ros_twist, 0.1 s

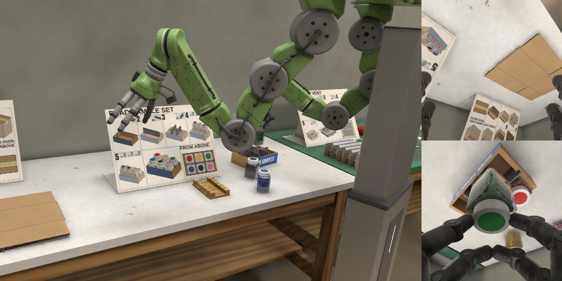R 450 -162 195, 22 -31 -93, 80 60 0, 36, tips 19 -26 146, 18 26 146, -18 7 140, -18 -6 140. L 477 486 302, 39 25 -89, -41 91 8, 126, tips 18 74 147, 18 -74 147, -18 -74 147, -18 74 147. Base. Camera -387 1157 594, 61 -74 -30, -76 -65 7

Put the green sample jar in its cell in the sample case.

right_twist: {linear: {x: 0.015, y: -0.035, z: -0.003}, angular: {x: 0.00, y: 0.00, z: 0.00}}
right_gripper: {position: 0.021}
right_thumb: {thumb_x: 0.000, thumb_y: 0.000, thumb_z: 0.000}
right_index: {index_x: 0.000, index_y: 0.000, index_z: 0.000}
right_middle: {middle_x: 0.000, middle_y: 0.000, middle_z: 0.000}
right_ring: {ring_x: 0.000, ring_y: 0.000, ring_z: 0.000}
left_twist: {linear: {x: 0.000, y: 0.000, z: 0.000}, angular: {x: 0.00, y: 0.00, z: 0.00}}
left_gripper: {position: 0.126}
left_thumb: {thumb_x: 0.000, thumb_y: 0.000, thumb_z: 0.000}
left_index: {index_x: 0.000, index_y: 0.000, index_z: 0.000}
left_middle: {middle_x: 0.000, middle_y: 0.000, middle_z: 0.000}
left_ring: {ring_x: 0.000, ring_y: 0.000, ring_z: 0.000}
cmd_vel: {linear: {x: 0.000, y: 0.000}, angular: {z: 0.00}}
